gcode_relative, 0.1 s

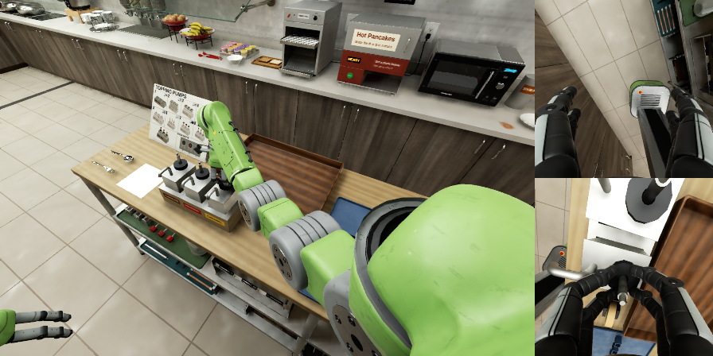R 676 -263 187, 0 0 -100, 69 -73 0, 15, tips 18 -15 147, 18 15 147, -18 15 147, -18 -14 147. L 469 319 189, 0 0 -100, 0 -100 0, 126, tips 18 74 147, 18 -74 147, -18 -74 147, -18 74 147. Base. Head -35 45. Camera 99 -46 790, 58 -41 -71, -57 -82 0

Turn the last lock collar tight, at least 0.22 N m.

T1 G91 G1 X-0.1 Y-0.1 Z2.2 A0.0 B0.0 C0.0 S18.3
T1 M100 (thumb) 0.0 -2.8 -0.4
T1 M100 (index) 0.0 2.2 0.0
T1 M100 (middle) 0.0 2.7 -0.6
T1 M100 (ring) 0.0 -3.2 -0.1
